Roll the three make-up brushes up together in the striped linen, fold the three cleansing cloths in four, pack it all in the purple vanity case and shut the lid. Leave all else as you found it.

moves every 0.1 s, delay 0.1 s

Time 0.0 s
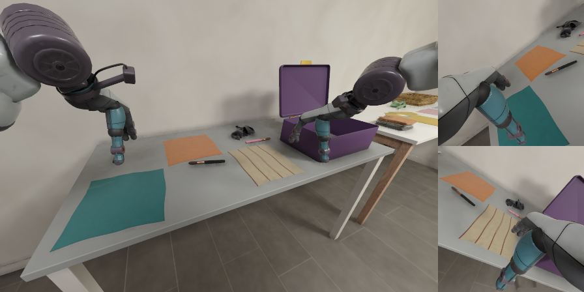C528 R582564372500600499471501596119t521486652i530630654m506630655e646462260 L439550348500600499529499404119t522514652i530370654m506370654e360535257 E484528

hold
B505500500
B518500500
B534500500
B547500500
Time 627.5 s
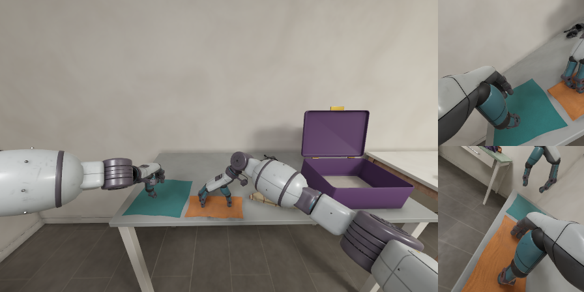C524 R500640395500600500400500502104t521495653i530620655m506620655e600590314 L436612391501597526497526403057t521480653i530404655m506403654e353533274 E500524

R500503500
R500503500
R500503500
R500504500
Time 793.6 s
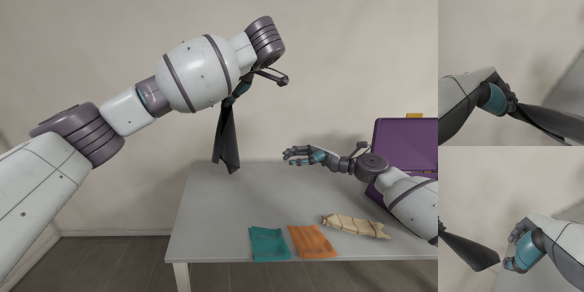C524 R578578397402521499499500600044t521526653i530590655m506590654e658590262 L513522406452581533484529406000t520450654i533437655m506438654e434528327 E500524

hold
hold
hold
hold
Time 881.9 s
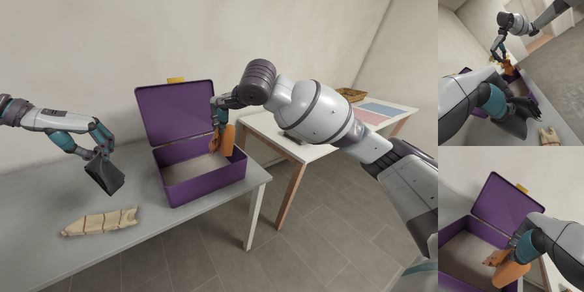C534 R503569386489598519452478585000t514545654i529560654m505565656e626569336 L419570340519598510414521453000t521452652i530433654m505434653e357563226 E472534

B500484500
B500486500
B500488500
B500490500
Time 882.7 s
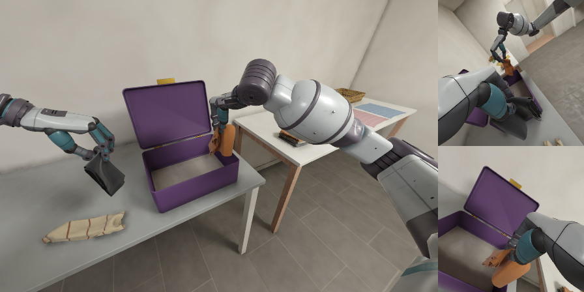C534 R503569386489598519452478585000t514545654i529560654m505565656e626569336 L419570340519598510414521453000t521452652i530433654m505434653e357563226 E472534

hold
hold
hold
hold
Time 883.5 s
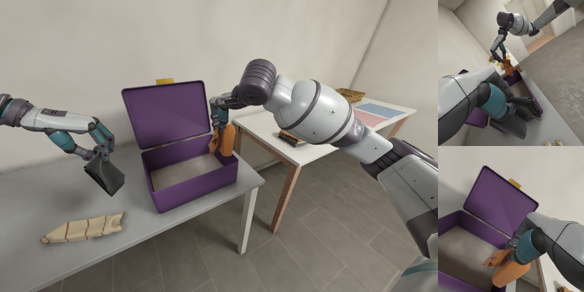C534 R503569386489598519452478585000t514545654i529560654m505565656e626569336 L419570340519598510414521453000t521452652i530433654m505434653e357563226 E472534

E516496
E542491
E568487
E577485
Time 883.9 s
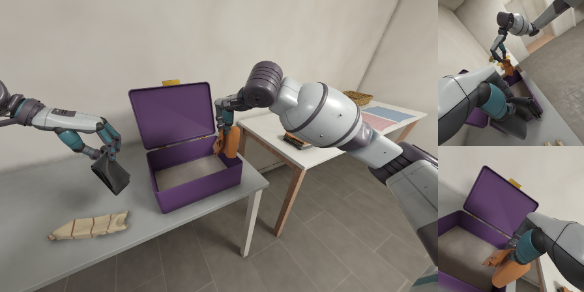C533 R512570386490598519457478588000t514545654i529560654m505565656e632569329 L426570345519598509412521458000t521452652i530433654m505434653e357564235 E475533

E562488
hold
hold
hold
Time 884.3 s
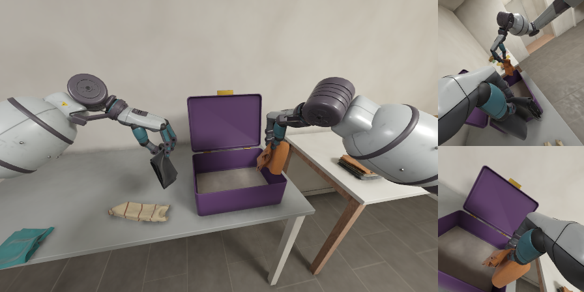C530 R554571378496598521483478596000t514545654i529560654m505565656e654570291 L460571362521598503404521483000t521452652i530433654m505434653e364565275 E491530

hold
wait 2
R500500501
R499500506497500500500
R497501512493500499500
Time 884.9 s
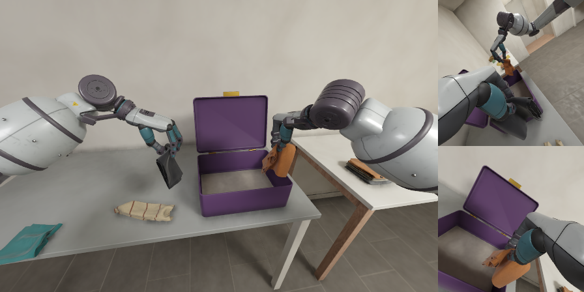C530 R557571377496598521484478596000t514545654i529560654m505565656e655571288 L463571363521598503403521485000t521452652i530433654m505434653e365565277 E492530

R495502519490500498500
R494503524488500498500
R494504524487500498500
R494505522486500498500
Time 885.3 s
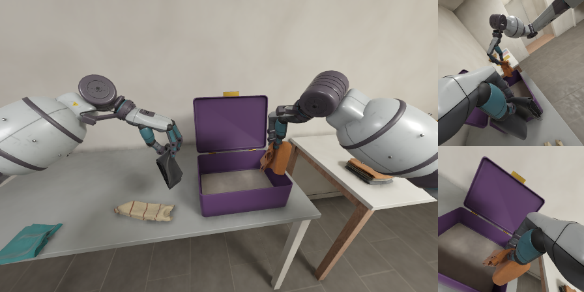C530 R556572384498600508484492598000t514545654i529560654m505565656e647571297 L463571363521598503403521485000t521452652i530433654m505434653e365565277 E492530

R495507519486500498500
R496507518487501498500
R497509515487501497500
R497509513487500497500
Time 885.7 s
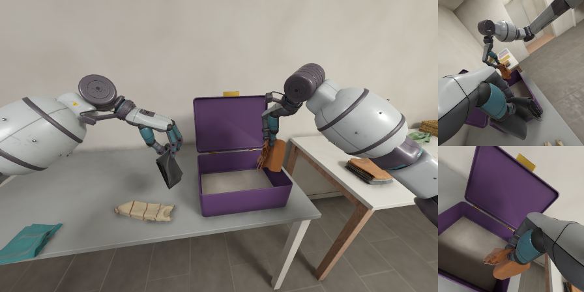C530 R554574391501599488485512598000t514545654i529560654m505565656e636570308 L463571363521598503403521485000t521452652i530433654m505434653e365565277 E492530

R498511511487500498500
R498513510487500498500e483495514
R498518509487500498500e486489513
R498520508487500498500e489487511
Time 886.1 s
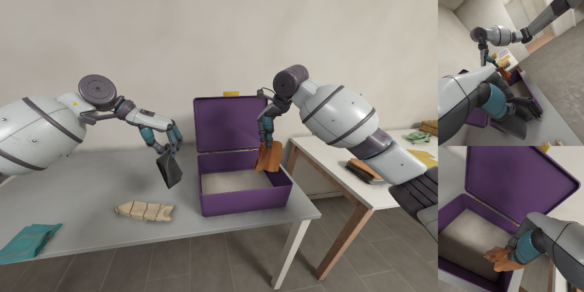C530 R553579395505595468485532594000t514545654i529560654m505565656e627569316 L463571363521598503403521485000t521452652i530433654m505434653e365565277 E492530

R499523507487500498500e489488510
R500525506487500498500e489490509
R499524505488500498500e488493509
R499522504490500499500e489495508
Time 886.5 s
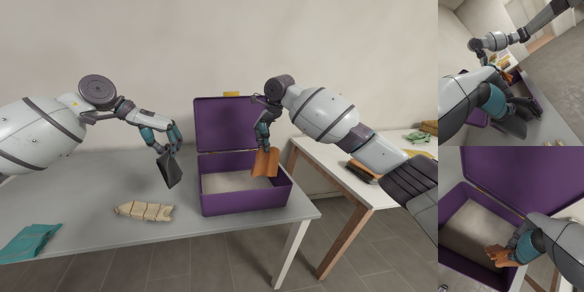C530 R552588398508586450487551585000t514545654i529560654m505565656e622564320 L463571363521598503403521485000t521452652i530433654m505434653e365565277 E492530

R500517503492500499500e493494505
R500513501495500499500e495494504
R500508500
R500502500500500500500
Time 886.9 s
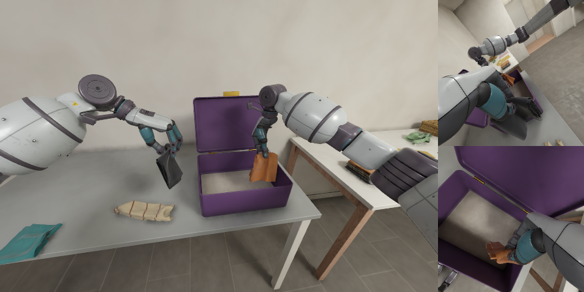C530 R552596398509579439488561578000t514545654i529560654m505565656e618561323 L463571363521598503403521485000t521452652i530433654m505434653e365565277 E492530

R500500500500500500500
R500499500
hold
hold
hold
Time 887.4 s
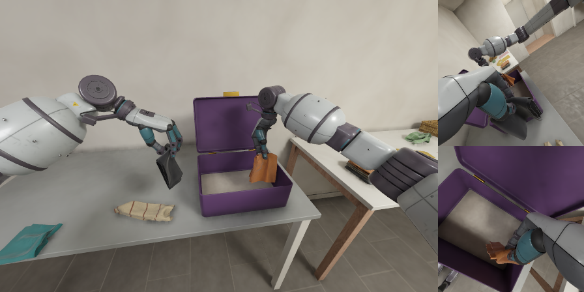C530 R552596398510579439488562578000t514545654i529560654m505565656e618561323 L463571363521598503403521485000t521452652i530433654m505434653e365565277 E492530

hold
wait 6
R501504498499500500500
R501508496
R501512494498500500500
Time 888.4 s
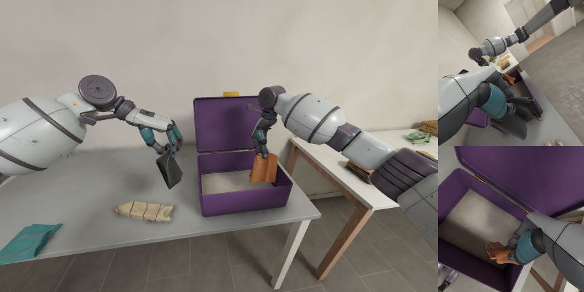C530 R552597398510579439488562578000t514545654i529560654m505565656e618562323 L463571363521598503403521485000t521452652i530433654m505434653e365565277 E492530

R502514493498500500500
R502516492498500500500
R501516492498500499500
R501516493498500499500
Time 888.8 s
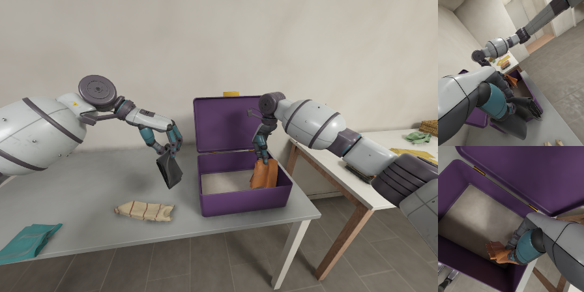C530 R553603395510577437488564576000t514545654i529560654m505565656e620565321 L463571363521598503403521485000t521452652i530433654m505434653e365565277 E492530

R501517494497500500500
R501517495
R501517495498500500500
R501518495498500499500e501504499
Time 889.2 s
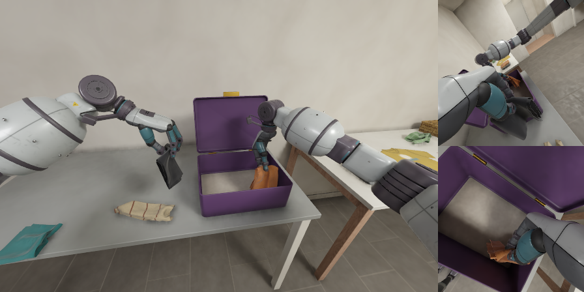C530 R553609392510575434488566574000t514545654i529560654m505565656e621568320 L463571363521598503403521485000t521452652i530433654m505434653e365565277 E492530

R501518496497500499500
R501516498
R500516500498500500500
R499514506498500500500
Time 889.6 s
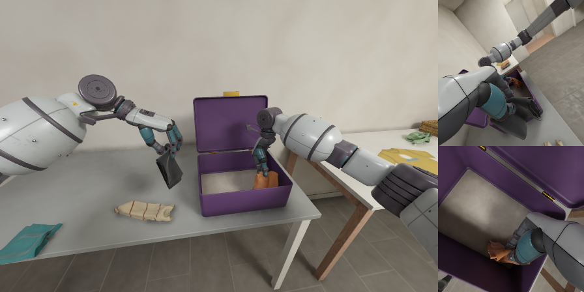C530 R554617390511572432489569572000t514545654i529560654m505565656e621570319 L463571363521598503403521485000t521452652i530433654m505434653e365565277 E492530

R498512511498500500500
R497512514498500500500
R498512515498500500500
R498513515498500499500
